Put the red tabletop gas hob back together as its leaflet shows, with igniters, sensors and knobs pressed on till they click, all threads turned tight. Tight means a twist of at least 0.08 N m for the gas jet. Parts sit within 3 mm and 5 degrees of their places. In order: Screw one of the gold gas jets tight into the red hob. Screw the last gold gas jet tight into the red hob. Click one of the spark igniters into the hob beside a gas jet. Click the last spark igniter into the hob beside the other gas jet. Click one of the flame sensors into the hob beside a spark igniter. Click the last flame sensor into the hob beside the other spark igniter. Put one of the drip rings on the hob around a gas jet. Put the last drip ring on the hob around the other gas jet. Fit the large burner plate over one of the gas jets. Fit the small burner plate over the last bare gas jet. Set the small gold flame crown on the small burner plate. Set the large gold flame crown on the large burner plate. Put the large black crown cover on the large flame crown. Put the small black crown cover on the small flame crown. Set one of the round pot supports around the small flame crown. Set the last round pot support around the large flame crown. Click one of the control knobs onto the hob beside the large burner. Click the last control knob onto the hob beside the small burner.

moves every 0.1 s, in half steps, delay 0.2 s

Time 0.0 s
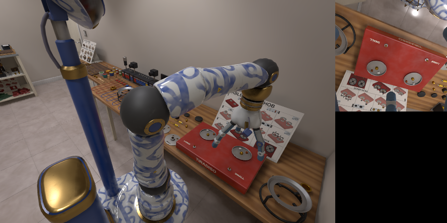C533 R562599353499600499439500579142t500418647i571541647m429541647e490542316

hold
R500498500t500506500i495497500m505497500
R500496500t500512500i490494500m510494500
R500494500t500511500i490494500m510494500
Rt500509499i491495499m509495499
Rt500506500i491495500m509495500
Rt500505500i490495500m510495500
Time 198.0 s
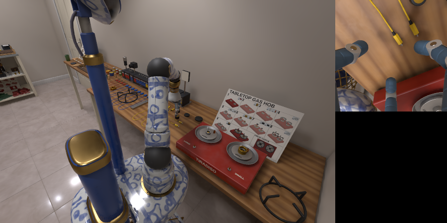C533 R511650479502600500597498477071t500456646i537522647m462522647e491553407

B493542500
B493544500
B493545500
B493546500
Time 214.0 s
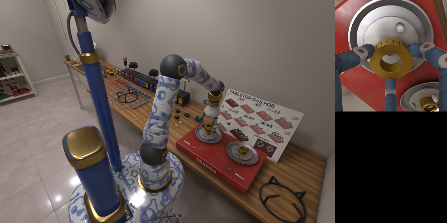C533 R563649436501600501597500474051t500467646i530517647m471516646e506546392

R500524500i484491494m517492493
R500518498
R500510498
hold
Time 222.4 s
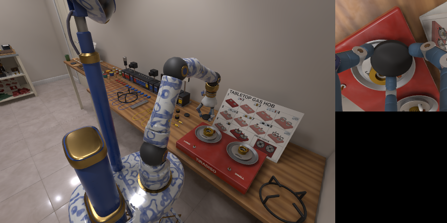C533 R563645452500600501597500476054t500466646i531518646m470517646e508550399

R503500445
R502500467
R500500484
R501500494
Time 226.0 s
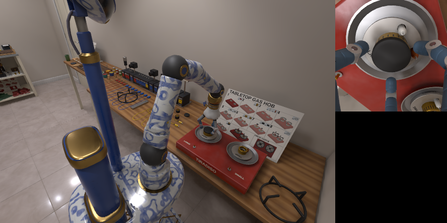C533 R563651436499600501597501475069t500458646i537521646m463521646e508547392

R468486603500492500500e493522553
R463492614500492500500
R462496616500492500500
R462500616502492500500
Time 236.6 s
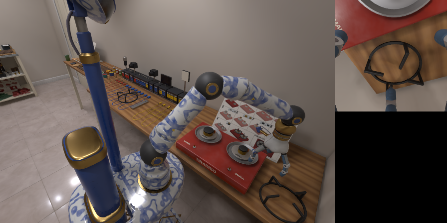C533 R615645367499600500600501493129t500427646i563536647m437536646e537556377

R537524414500480498500
R522530442500484498500
R514532468498488498500
R506524485
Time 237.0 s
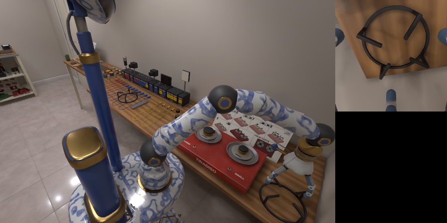C533 R623649347499600501600501508134t500425646i565538647m436537646e547564367

R503514494
hold
hold
hold
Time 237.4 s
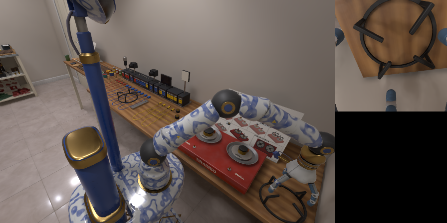C533 R625654343499600500599501512134t500425646i565538647m436537646e550567365

Rt500494499i493496501m508495501
hold
Rt500494499i493496501m508496501
Rt500494498i494497500m506496500
Rt500494498i495497499m505497499
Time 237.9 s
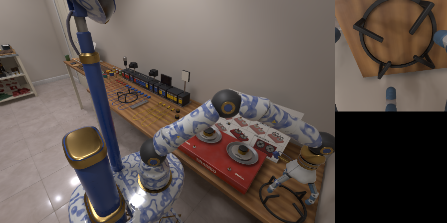C533 R625654344500600500599500511128t500420646i559534647m442533647e550567365

Ri495497499
Rt500497499m502499500
Rt500497499i498499500
hold
Rt500497499
hold
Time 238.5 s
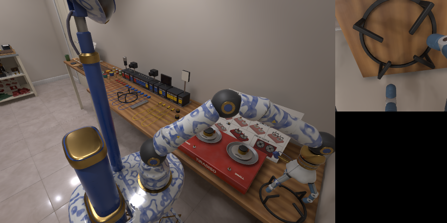C533 R625654344500600500599500511123t500411643i552530647m448530647e550567365

Rt500497499
R500504500
R502528502t500498499
R504552501
R504560499
R500552500
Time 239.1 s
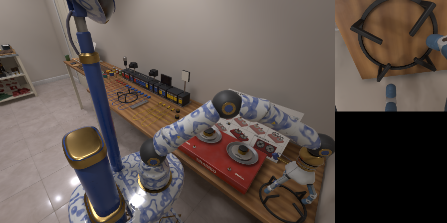C533 R625657344500600500599500511125t500407642i552530647m448530647e551567365

R496540499
R494528499
R496516499
hold
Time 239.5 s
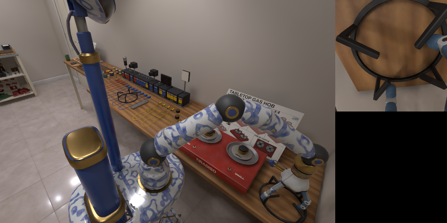C533 R625668344499600500599501512126t500407641i552530647m448530647e554571365

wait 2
Rt500511505
Rt500521509
Rt500521509
Rt500524507
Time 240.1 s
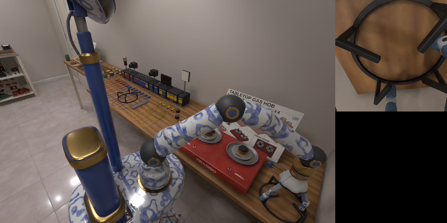C533 R625669344500600500599500511124t500409642i552530647m448530647e554571365

Rt500525506
Rt500525505i500496500m500496500
Rt500525504i500490499m500491499
Rt500526503i499486499m501486499
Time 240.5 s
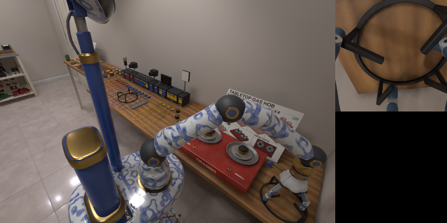C533 R624669344499600500599501511116t500426650i552534647m448534647e554571365

Ri497485500m502485500
Ri495484500m505484500
hold
hold
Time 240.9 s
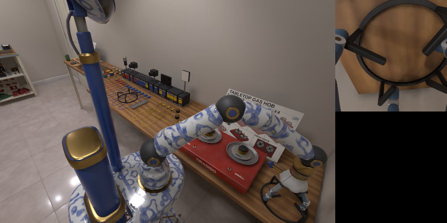C533 R624669344498600500599502511115t500429650i552536646m448536646e554572365

R502482502
R502460502
R497434505
R493414509
R487404522500502500500
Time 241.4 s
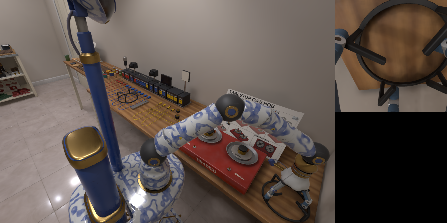C533 R625666344499600500599501511115t500429650i551536646m448536646e553571365

R479404537500504500500
R469414557502504500500
R460428572502504500500
R453450583500504500500
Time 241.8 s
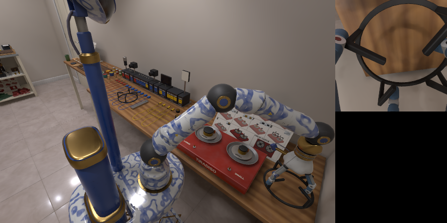C533 R622647348499600500600501510115t500429650i551536646m448536646e546563367

R450468590500506500500
R450482594
R449490596502504502500
R449498596500504502500
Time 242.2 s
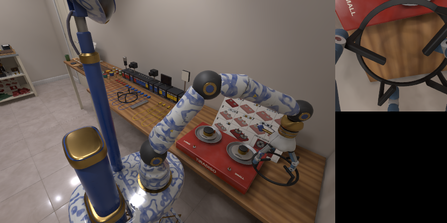C533 R612636367500600500600500506115t500429650i551536646m448536646e534554373

R449500596500504500500
R452502591502504500500
R457506581502504500500
R466510559
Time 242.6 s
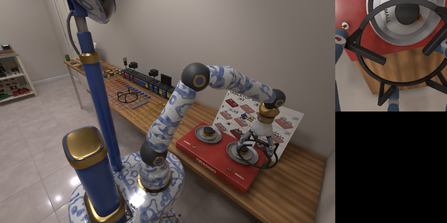C533 R601636387500600500600500503115t500429650i551536646m448536646e524549378

R477512541500502500500
R487508524
R494504513
R497500505502500500500
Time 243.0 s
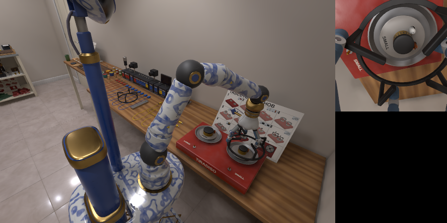C533 R595638398500600500600500501115t500429650i551536646m448536646e520548381

hold
hold
hold
R502518498e506504511
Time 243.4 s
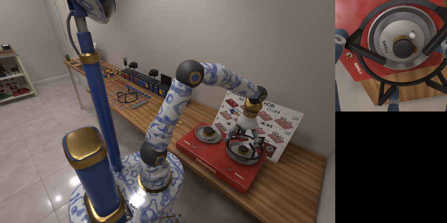C533 R594639400499600500600501501115t500429650i551536646m448536646e520548382

R503538495
R503546495
R502540498
R500532500
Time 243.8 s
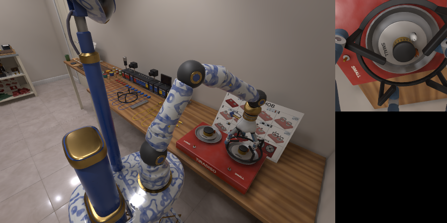C533 R595645399499600500600501501115t500429650i551536646m448536646e521549383

R498524500
R498516500
R500512500
R500508500
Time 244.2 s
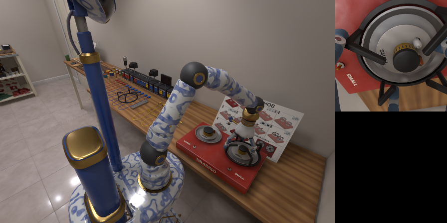C533 R594652399499600500600501501115t500429650i551536646m448536646e524550385

R500506500
hold
hold
Rt500504502i505503500m495503500
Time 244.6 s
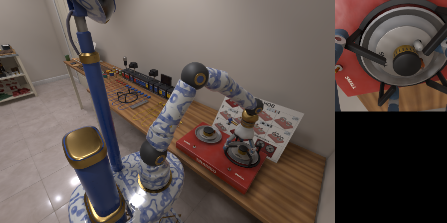C533 R595653399499600500600501501115t500429650i551536646m448536646e525551385

Rt500490497i507503500m493503500
Rt500489497i509503500m492503500
Rt500486495i510502499m490502499
Ri509502499m491502499
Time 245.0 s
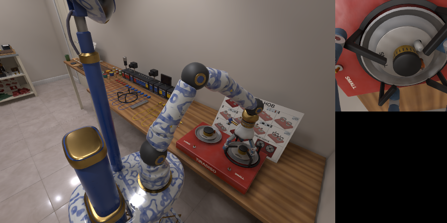C533 R595653399499600500600501501122t500427650i554539646m446539646e525551386

R500502500t500494498i505503500m494503500
Rt500496498i504501500m496501500
Rt500497498i504500501m496500501
Rt500497497i505499500m496499500
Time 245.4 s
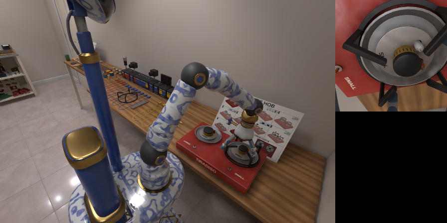C533 R595654399500600500600500501142t500412645i565542645m434542645e525551385

Rt500498498i505500500m495500500
Ri505502499m495501499
Ri505502499m495502499
R500498500i505502498m495503498
R500492500
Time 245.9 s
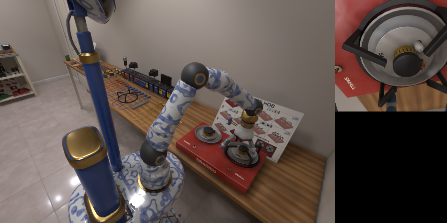C533 R595654399500600500600500501142t500409642i573543645m427542645e525551385

R500482498i502501499m498501499
R500472498
R500464500
R500456500
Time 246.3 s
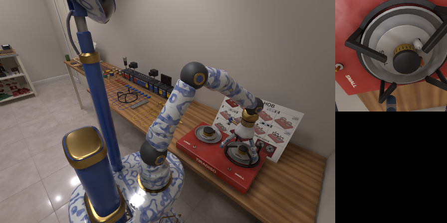C533 R595652399500600500600500501142t500409642i577544643m423544643e524550385

R498456500
R500472500
hold
R500500500
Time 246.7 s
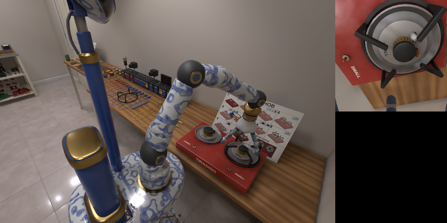C533 R594643399500600500600500501142t500409642i577545643m423544643e521549383

hold
R496500503
R488498512
R473494524
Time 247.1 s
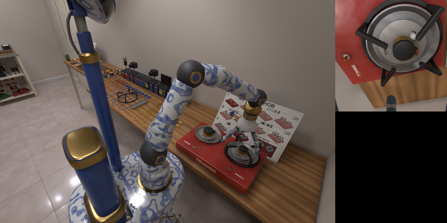C533 R594643399500600500600500501142t500409642i577545643m423544643e521548383

R455490539
R443486552
R430484566
R420482576
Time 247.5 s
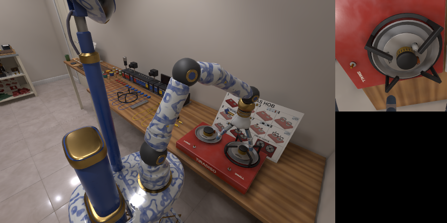C533 R588641405500600500600500501142t500409642i577545643m423544643e517547383

R412480579
R412478579
R421480573
R432484564
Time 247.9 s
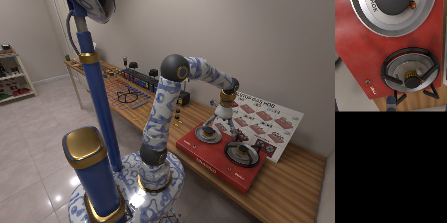C533 R571637421501600500600499501142t500409642i577545643m423544643e507543382

R448490548
R464492531
R478494519
R489496510
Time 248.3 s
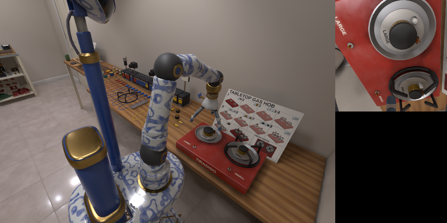C533 R557635433501600500600499501142t500409642i577545643m423544643e502542381

R497500505
hold
R500500500
hold
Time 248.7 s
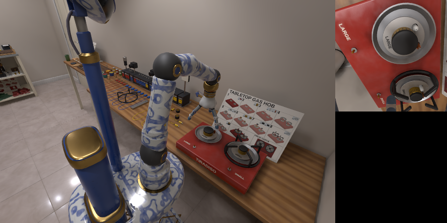C533 R555634435500600500600500501142t500409642i577545643m423544643e501542381

hold
B500502500
B499507500
B498514500
B497519500
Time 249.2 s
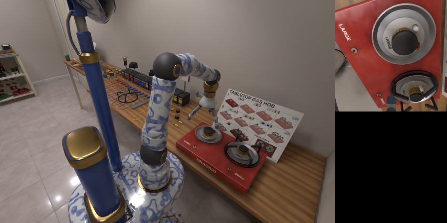C533 R555634435500600500600500501142t500409642i577545643m423544643e501542381

B496524500
B496529500
B495534500
B495538500
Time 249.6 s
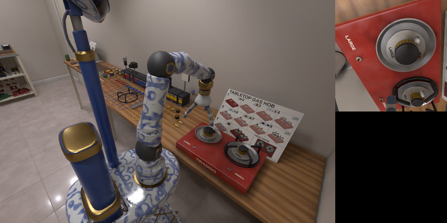C533 R549634441500600500600500501142t500409642i577545643m423544643e495542387

B494542500
B493545501
B493548501
B493550500
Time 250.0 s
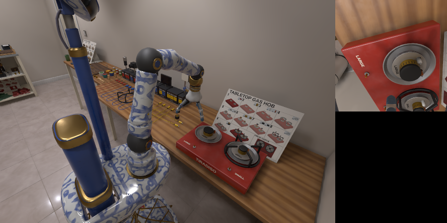C533 R537634453500600500600500501142t500409642i577545643m423544643e484542398

B493551500
B492552500
B493552500
B493551500
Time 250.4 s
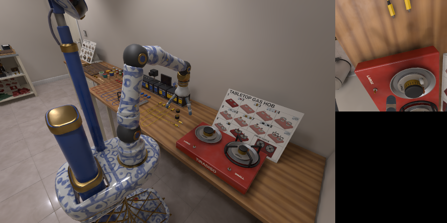C533 R522634468500600500600500501142t500409642i577545643m423544643e469542413

B493549501
B493547501
B493545500
B494542500
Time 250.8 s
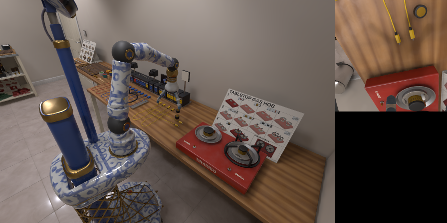C533 R507634483500600500600500501142t500409642i577545643m423544643e454542428

B495538500
B495534500
B496529500
B497524500
